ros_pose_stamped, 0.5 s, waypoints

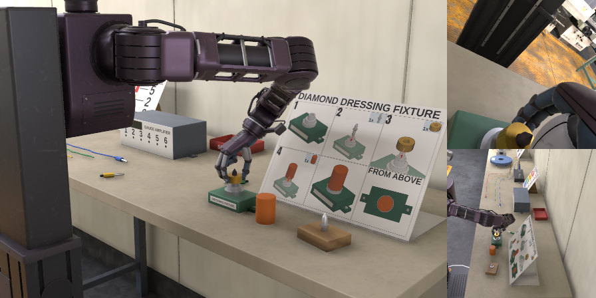R 416 -65 922, -1 0 -100, -89 47 1, 29, tips 12 19 104, 19 61 105, 5 61 105, -8 35 48, -18 34 43. Base. Camera -509 -935 1322, 69 68 -25, 70 -71 0
pose: {position: {x: 0.4161, y: -0.0646, z: 0.9220}, orientation: {x: 0.517, y: -0.856, z: -0.003, w: 0.003}}
gripper: {position: 0.0291}
thumb: {thumb_x: 0.0121, thumb_y: 0.0190, thumb_z: 0.1041}
index: {index_x: 0.0195, index_y: 0.0608, index_z: 0.1051}
middle: {middle_x: 0.0050, middle_y: 0.0607, middle_z: 0.1046}
ring: {ring_x: -0.0079, ring_y: 0.0345, ring_z: 0.0481}
little: {little_x: -0.0179, little_y: 0.0340, little_z: 0.0434}
base: {forward: 0.0000, left: 0.0000, turn_left: 0.000}

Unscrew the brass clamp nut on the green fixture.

pose: {position: {x: 0.4154, y: -0.0643, z: 0.9230}, orientation: {x: 0.895, y: -0.446, z: -0.001, w: 0.001}}
gripper: {position: 0.0142}
thumb: {thumb_x: 0.0142, thumb_y: 0.0364, thumb_z: 0.1002}
index: {index_x: 0.0194, index_y: 0.0522, index_z: 0.1040}
middle: {middle_x: 0.0049, middle_y: 0.0530, middle_z: 0.1028}
ring: {ring_x: -0.0089, ring_y: 0.0354, ring_z: 0.0473}
little: {little_x: -0.0179, little_y: 0.0348, little_z: 0.0427}
base: {forward: 0.0001, left: -0.0001, turn_left: 0.000}
